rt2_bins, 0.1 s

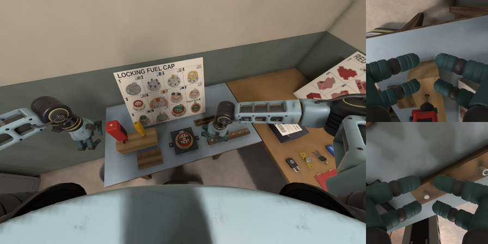R 379 -156 29, 0 0 -100, -24 -97 0, 13, tips 19 -15 109, 19 15 109, -19 14 109, -19 -15 109. L 332 382 115, 0 0 -100, 100 9 0, 16, tips 19 16 109, 19 -16 109, -19 -16 109, -19 16 109. Base. Head 0 60. Camera 120 1 635, 50 0 -87, 0 -100 0

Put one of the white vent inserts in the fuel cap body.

0 128 128 125 128 128 128 224 128 128 128 128 128 128 128 128 128 128 128 128 128 128 128 128 128 128 219 128 128 128 128 128 128 128 128 128 128 128 128 128 128 128 128 128
